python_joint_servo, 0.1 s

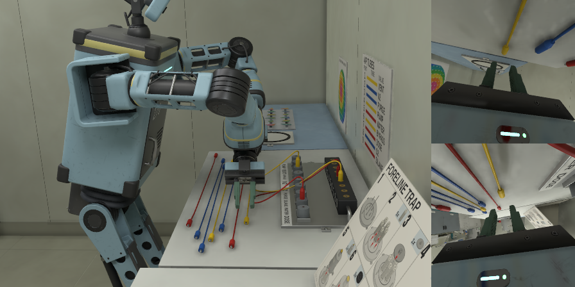R joints 107 20 -129 110 79 -105 0, 373 -262 54, 2 -78 -62, 100 3 0, 28. L joints 113 31 -138 114 73 -99 -4, 374 352 53, 2 79 -61, -100 2 0, 28. Torso joints 490. Base. Camera 461 -1527 570, -12 96 -26, 99 11 -5
right.servo_j([1.874, 0.349, -2.251, 1.912, 1.387, -1.834, 0.006])
right.gripper.move(0.028)
left.servo_j([1.973, 0.535, -2.417, 1.994, 1.266, -1.729, -0.078])
left.gripper.move(0.028)
torso.move(0.490)
base.move(0.000, 0.000, 0.000)

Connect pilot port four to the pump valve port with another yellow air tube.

right.servo_j([1.863, 0.346, -2.253, 1.902, 1.384, -1.829, 0.002])
left.servo_j([1.963, 0.531, -2.424, 1.990, 1.253, -1.720, -0.075])
